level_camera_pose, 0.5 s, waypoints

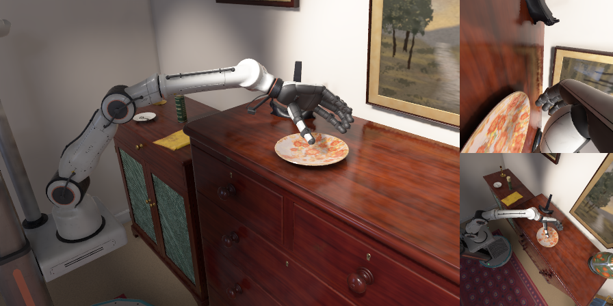R 267 481 1040, 46 56 -69, 81 4 58, 125, tips 21 -7 177, 30 140 178, 5 139 178, -18 140 172, -39 137 151. Camera 1753, -3 46 89, 100 6 0
R567620510546556431581504558125t500500500i500500500m500500500r500500500l500500500

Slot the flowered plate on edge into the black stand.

R562627508547556432581504559125t500501499l499503498
